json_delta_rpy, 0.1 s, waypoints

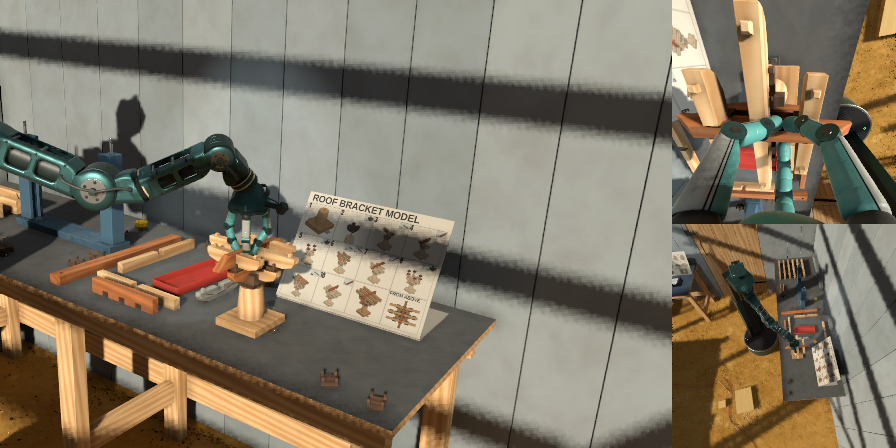R 709 47 202, 0 5 -100, -91 -41 -3, 18, tips 0 -11 152, 6 4 152, -29 17 154. Base. Camera 760 -1360 696, 10 95 -29, 99 -8 7

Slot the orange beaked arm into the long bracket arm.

{"arm": {"position": {"x": -0.1, "y": 0.1, "z": -0.1}, "grip": 0.13, "thumb": {"thumb_x": 0.0, "thumb_y": 1.0, "thumb_z": 1.0}, "index": {"index_x": 4.0, "index_y": 2.0, "index_z": 2.0}, "middle": {"middle_x": -1.0, "middle_y": 0.2, "middle_z": -1.2}}, "base": {"forward": -0.4, "left": 0.0, "turn_left": 0.0}}
